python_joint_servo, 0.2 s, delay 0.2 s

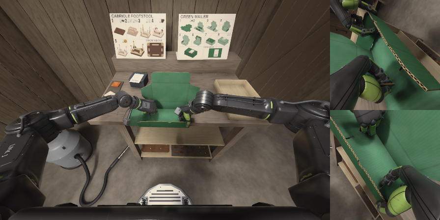R joints 80 42 -94 112 58 -67 54, 451 -110 907, -18 -8 -98, 91 37 -19, 42, tips 16 21 124, 24 75 125, 6 80 125, -10 41 63, -21 40 56. L joints 68 40 -84 92 84 -39 -55, 539 84 879, 44 -1 -90, 4 100 0, 0, tips 14 -33 124, 22 -44 123, 6 -47 122, -10 -44 55, -22 -42 51. Torso joints 442. Base. Head 0 49. Camera 97 0 1409, 66 0 -75, 0 -100 0
right.servo_j([1.401, 0.731, -1.639, 1.959, 1.017, -1.173, 0.946])
right.gripper.move(0.042)
right.move_thumb(0.016, 0.021, 0.124)
right.move_index(0.024, 0.075, 0.125)
right.move_middle(0.006, 0.080, 0.125)
right.move_ring(-0.010, 0.041, 0.063)
right.move_little(-0.021, 0.040, 0.056)
left.servo_j([1.190, 0.694, -1.474, 1.597, 1.460, -0.678, -0.955])
left.gripper.move(0.000)
left.move_thumb(0.014, -0.033, 0.124)
left.move_index(0.022, -0.044, 0.123)
left.move_middle(0.006, -0.047, 0.122)
left.move_ring(-0.010, -0.044, 0.055)
left.move_little(-0.022, -0.042, 0.051)
torso.move(0.442)
base.move(0.000, 0.000, 0.000)
head.move(-0.002, 0.851)

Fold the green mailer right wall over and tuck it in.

right.servo_j([1.396, 0.733, -1.639, 1.935, 1.036, -1.153, 0.907])
right.gripper.move(0.049)
right.move_thumb(0.015, 0.015, 0.124)
right.move_index(0.024, 0.079, 0.126)
right.move_middle(0.006, 0.079, 0.125)
right.move_ring(-0.010, 0.041, 0.066)
right.move_little(-0.022, 0.040, 0.059)
left.servo_j([1.172, 0.686, -1.475, 1.566, 1.494, -0.680, -0.990])
left.move_thumb(0.021, -0.074, 0.102)
left.move_index(0.017, -0.028, 0.114)
left.move_middle(0.005, -0.034, 0.114)
left.move_ring(-0.010, -0.044, 0.056)
left.move_little(-0.021, -0.041, 0.051)
head.move(0.000, 0.848)
